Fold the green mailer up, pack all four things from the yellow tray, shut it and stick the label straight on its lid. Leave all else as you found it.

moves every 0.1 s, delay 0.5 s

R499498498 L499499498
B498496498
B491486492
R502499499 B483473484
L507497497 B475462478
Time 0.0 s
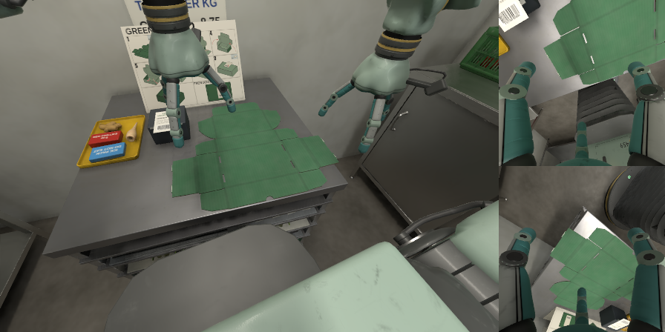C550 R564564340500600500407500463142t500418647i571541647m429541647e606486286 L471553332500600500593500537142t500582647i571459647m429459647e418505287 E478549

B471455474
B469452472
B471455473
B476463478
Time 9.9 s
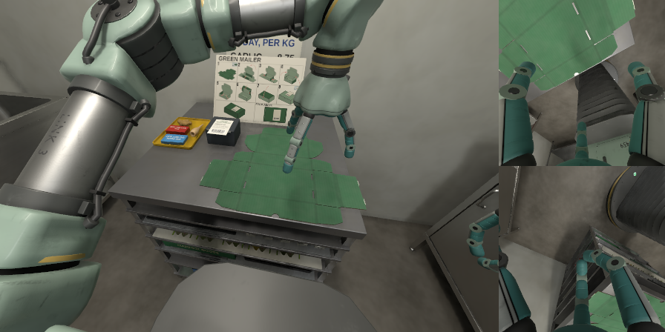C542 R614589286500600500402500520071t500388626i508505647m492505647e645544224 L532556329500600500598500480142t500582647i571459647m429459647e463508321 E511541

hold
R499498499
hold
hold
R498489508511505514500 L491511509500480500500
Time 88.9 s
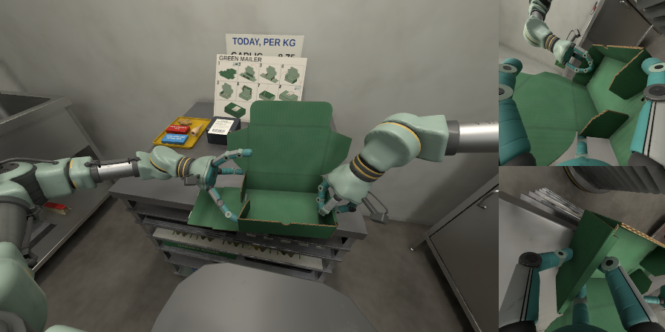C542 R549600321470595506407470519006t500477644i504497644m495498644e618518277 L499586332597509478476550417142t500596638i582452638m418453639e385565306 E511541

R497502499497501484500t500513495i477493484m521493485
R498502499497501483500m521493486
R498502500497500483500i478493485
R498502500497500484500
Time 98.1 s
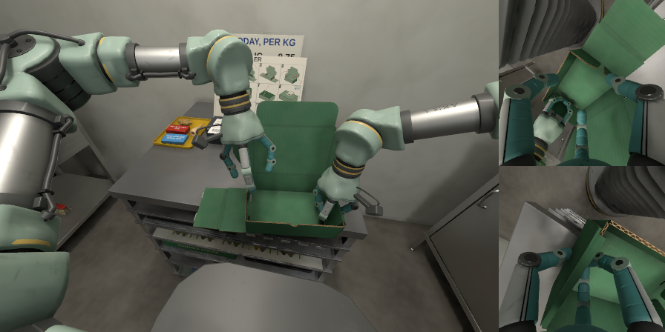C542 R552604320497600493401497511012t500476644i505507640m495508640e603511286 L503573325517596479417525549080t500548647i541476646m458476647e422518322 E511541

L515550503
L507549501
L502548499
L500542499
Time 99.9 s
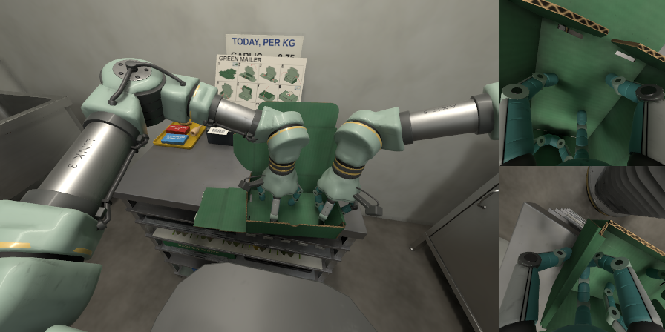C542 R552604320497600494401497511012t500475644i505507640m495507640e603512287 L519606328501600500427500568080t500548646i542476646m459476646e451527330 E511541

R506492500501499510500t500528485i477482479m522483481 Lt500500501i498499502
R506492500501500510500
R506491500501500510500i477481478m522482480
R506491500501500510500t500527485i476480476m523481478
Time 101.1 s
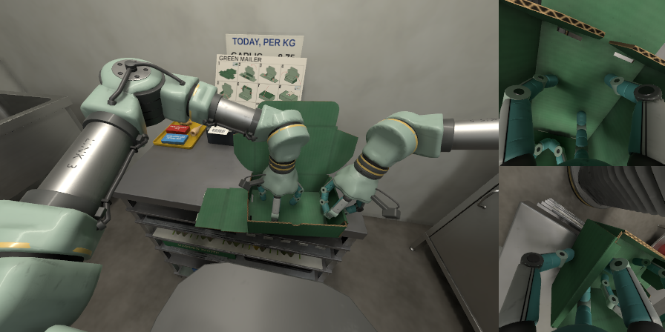C542 R555602320472596495404473510012t500479644i504509642m494509642e618520278 L519606328502600500427502569080t500547647i540474647m457475646e451527330 E511541

R501494500500500497500 Lm502504501
R500495500499499491500 Lt500500499i504505501
R499495501499499484500 Lm503504501
R499495501499499480500e463471520 Li504505501m503504501
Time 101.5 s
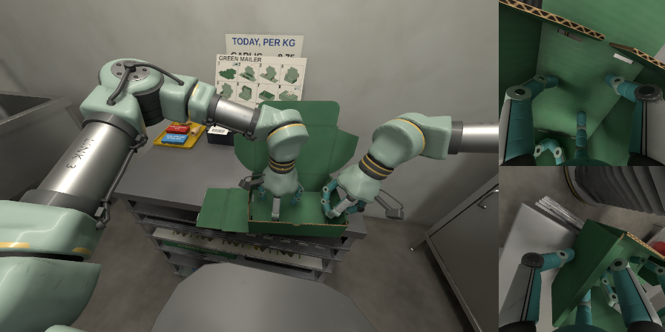C542 R555602320469595495405470509012t500479644i504509643m494510642e620521276 L520606328503600499427502568081t500548647i540474647m457474646e451528330 E511541

R499495501499499478500t500526486i475478474m525479476e460473521 Li504505501m503505501
R499496500499499478500t500527485e461479521 Li505505501
R500496500499499483500i474479474e473490516 Li505506501
R502496500500500493500t500528484m526479476 Lm504505501
R503495500501501502500
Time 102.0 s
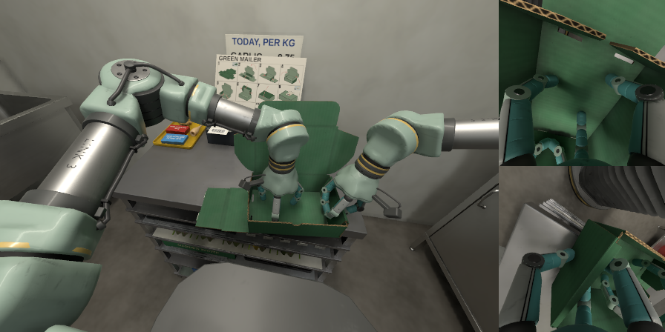C542 R555602320476597494403477509012t500480644i504509643m494510642e616518279 L519606328502600499427502568081t500548646i540475646m457475646e450528330 E511541

R504495500501501508500i474478473m526479475 Lt500500501i506506501m504506501
R505495500501501511500i473478473 Li506507501
R505495500501501512500t500528483m526479474 Lm504506501
R505494500501501512500i473478472 Li506506501
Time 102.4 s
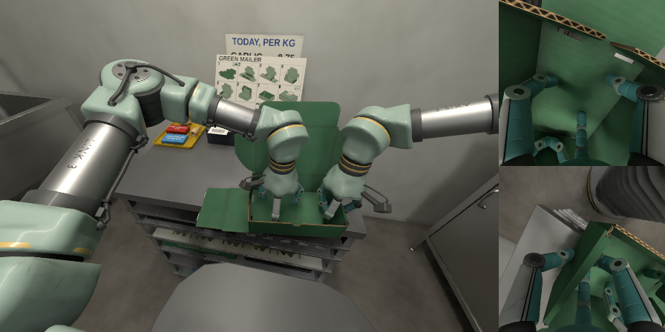C542 R555603320498600493400498507011t500479645i504509642m494509642e605512285 L520606328503600499427502568081t500548646i540475646m457475647e451528330 E511541

R504494500501501512500m527478474
R504494499501501512500
R504494500501501513500 Lt500501500i503503501m504504500
R504493500501501511500t500527484m527478473 Li502502501
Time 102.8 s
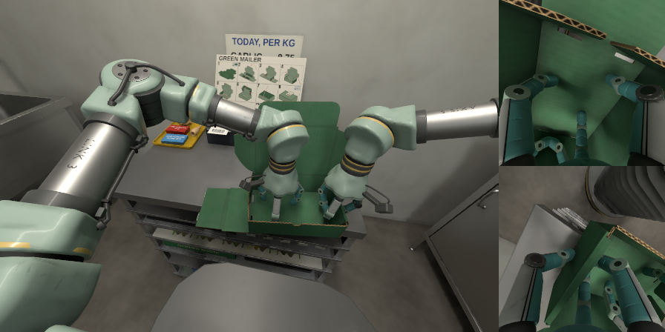C542 R555602320492599494401492508011t500480645i504509643m495509643e609515283 L520606328503600500427502568081t500548647i541476646m457475647e451528330 E511541

hold
Ri472477470 Lt500502500i501501502m505504501
Rt500526485m527477472
Li500501502
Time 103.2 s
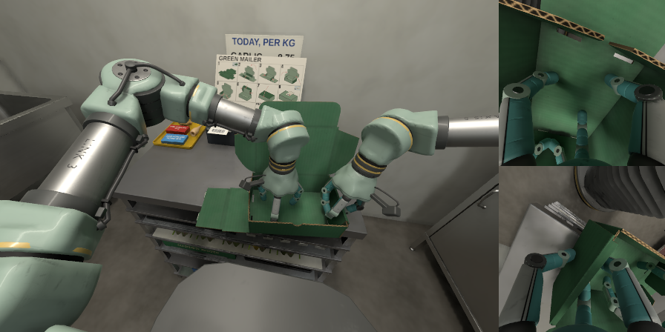C542 R555602320478597494403479509011t500481645i504509644m495509643e616520279 L520606328502600500427502568080t500547647i544478646m458477647e451528330 E511541

Li500501501m505504500
R501494500501500500500 Lt500499500i500500501
R500495500500500494500 Lm506504500
R499496500500499488500
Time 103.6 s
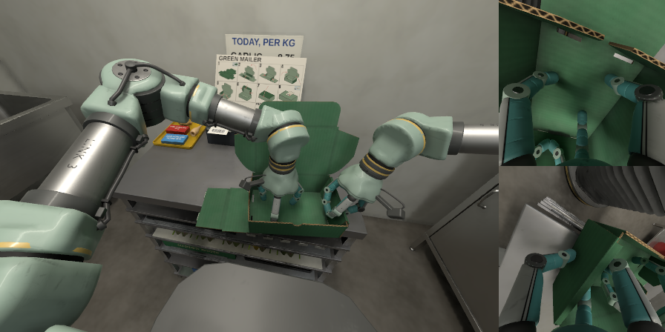C542 R556602320470595495405470509011t500482644i504510644m495510644e621523276 L520606328502600500427502569080t500547647i544478646m458476647e451528330 E511541

R498497500499499482500 Li499500501
R498497500499499480500
R498498500499499478500 Li499499501m507504500
R499499500499499479500i473478471 Li498500502m506504500
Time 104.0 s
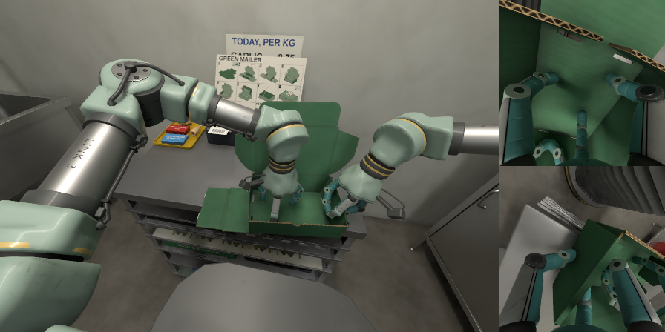C542 R556602320470595495405470509011t500482645i504510644m495510644e621523276 L520606328502600499427502569082t500549647i543477647m457476647e451528330 E511541

R500499500499499484500t500529483i472478470m528479472
R501498500i472478471 Li498500502
Lm504502500
R502498500500500497500 Li499500501
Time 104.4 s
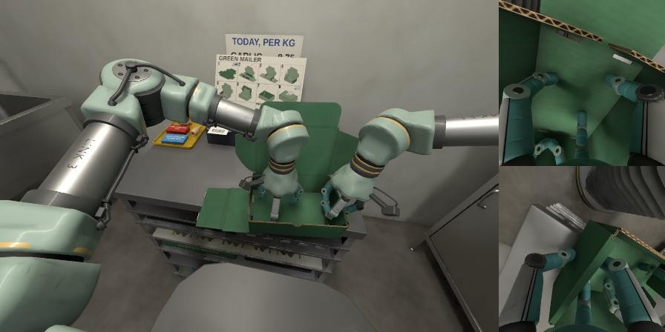C542 R555603320485599494401485508010t500481645i504508644m495509643e613518281 L519606328502600500427502569081t500548646i543477646m458476647e451528330 E511541

Lm502501500
hold
R503497499500500500500 Lt500501500m501500500
R504496499501501505500
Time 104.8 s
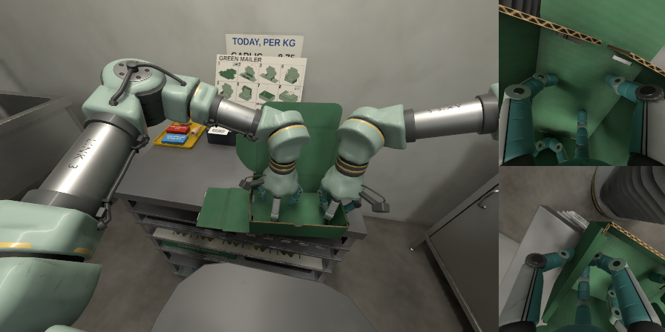C542 R555603320502600493400502507010t500480646i504508643m495508643e604512286 L519606328501600499427501569078t500548646i542476647m460478647e452528330 E511541

R505495499501501510500 Lm500499500
R506495499501501512500 Lm500499501
R507494499501501514500 Lt500501501i500501501
R507494499501501514500 Lm499498501
R506493500501501515500
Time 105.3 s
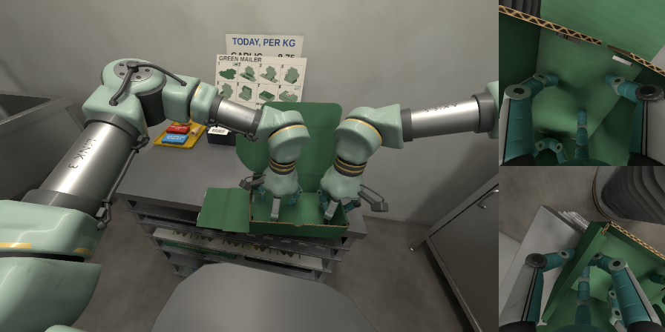C542 R555603320502600493400503507010t500480646i504508643m495508643e604512286 L519606328501600499427501569078t500548646i541476647m461478646e452528330 E511541

R506494500501501515500 Lt500502500m498498501
R506493500501501513500t500527484
hold
R503494500501501502500i471477469 Lm498498501
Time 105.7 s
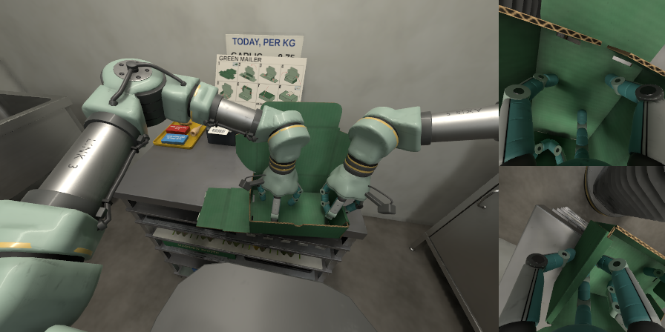C542 R556603320489599494401490508009t500481646i504508644m495509643e611516282 L519606328501600499427501569078t500547646i541475646m460478646e452528330 E511541

R500496500500500495500 Li501503502m498498502
R499497500500500489500t500526485m528477471e482482511 Lm497498502
R498497500500499486500 Li502504502
R498498500500499485500
